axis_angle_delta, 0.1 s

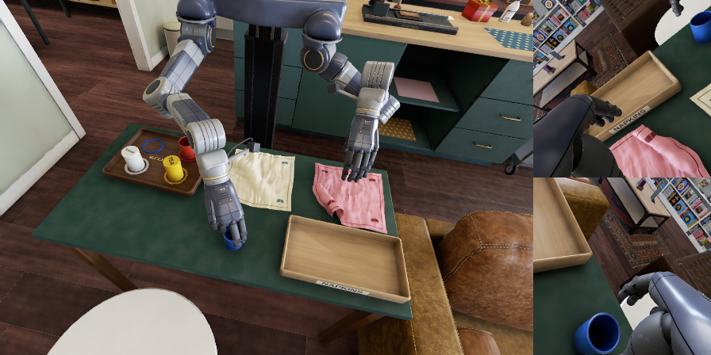R 667 68 104, 0 0 -100, 83 56 0, 79, tips 15 -1 125, 24 94 126, 7 94 125, -10 40 66, -21 39 59. L 433 342 170, 0 0 -100, -100 0 0, 96, tips 15 12 123, 21 -106 124, 4 -106 125, -13 -107 122, -28 -104 102. Base. Camera 964 166 670, -64 -6 -77, -18 98 8

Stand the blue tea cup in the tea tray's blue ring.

right position: -0.1 0.0 -2.4; rotation: -0.59 0.78 -0.20 0.1; gripper: 7.1; thumb: 0.0 0.4 0.0; index: -0.1 -0.4 0.0; middle: 0.0 -0.5 0.0; ring: 0.0 0.0 0.0; little: 0.0 0.0 0.0
left position: 0.0 0.0 0.0
base: 0.0 0.0 0.0
